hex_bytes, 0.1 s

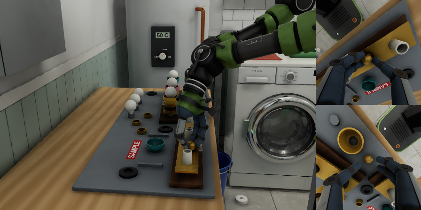R 134 406 1124, 0 100 0, 70 0 -71, 36, tips 0 -27 145, 12 26 147, -12 26 146. L 86 393 801, 1 100 0, -73 1 -69, 15, tips 0 17 146, 12 -16 146, -12 -15 146. Base. Camera 470, 0 33 94, 100 1 0

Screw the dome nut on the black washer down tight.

800800800800800800B718008008008008008008008008007FA7FF807801808A3CFEC800800800800800800800800800800800800
